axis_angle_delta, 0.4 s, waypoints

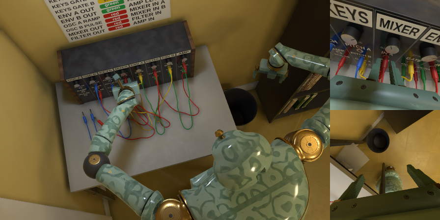R 414 -434 924, 0 -1 -100, -66 -75 1, 110. L 692 158 974, 74 -19 -64, -24 -97 1, 23. Base. Camera 20 225 2227, 34 -12 -93, -46 -89 -6

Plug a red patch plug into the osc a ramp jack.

right position: 0.0 0.0 0.0
left position: -4.8 1.2 6.8
base: 0.0 0.0 0.0
